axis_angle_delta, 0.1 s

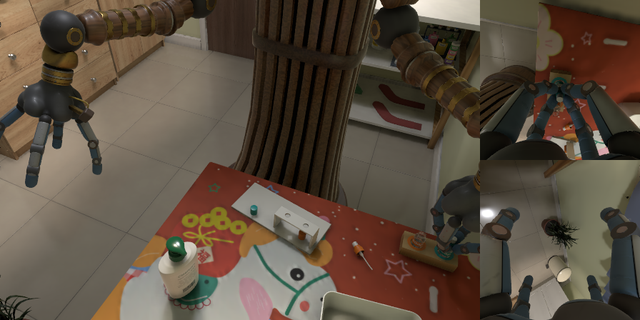R 706 -301 199, 50 -5 -87, 54 -76 35, 195, tips 0 -110 179, 110 0 179, 0 109 179, -110 0 179. L 373 555 73, 1 1 -100, 50 86 1, 14, tips 0 16 179, 17 -2 178, -1 -17 178, -16 1 178. Base. Camera 1004 375 762, -63 -36 -69, -50 87 0

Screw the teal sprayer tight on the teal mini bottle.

right position: 0.0 0.1 0.0; rotation: -0.99 0.16 0.01 0.1; index: 0.1 0.0 0.1; middle: 0.0 0.0 0.0; ring: -0.1 0.0 0.1
left position: -0.3 -0.3 -0.3; rotation: -0.65 0.68 -0.33 0.7; gripper: 0.0; thumb: 0.0 -1.1 -0.6; index: -1.5 0.2 -0.8; middle: 0.1 1.5 -0.7; ring: 1.5 -0.1 -0.8
base: 0.0 0.0 0.0
